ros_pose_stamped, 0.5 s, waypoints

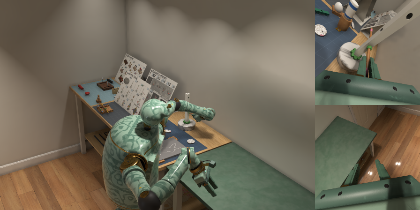R 486 -254 312, 61 -1 -79, -2 -100 -1, 46. L 253 829 136, -58 69 -42, 48 72 50, 10. Base. Camera 529 -1589 1368, -20 88 -43, 97 23 0
right_pose: {position: {x: 0.4858, y: -0.2536, z: 0.3122}, orientation: {x: 0.947, y: -0.010, z: 0.321, w: 0.001}}
right_gripper: {position: 0.0457}
left_pose: {position: {x: 0.2533, y: 0.8286, z: 0.1365}, orientation: {x: -0.118, y: -0.835, z: -0.358, w: 0.400}}
left_gripper: {position: 0.0096}
base: {forward: 0.0000, left: 0.0000, turn_left: 0.000}

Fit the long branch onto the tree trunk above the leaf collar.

right_pose: {position: {x: 0.4860, y: -0.2537, z: 0.3121}, orientation: {x: 0.947, y: -0.010, z: 0.321, w: 0.001}}
left_pose: {position: {x: 0.2529, y: 0.8289, z: 0.1361}, orientation: {x: -0.114, y: -0.836, z: -0.356, w: 0.402}}
left_gripper: {position: 0.0223}
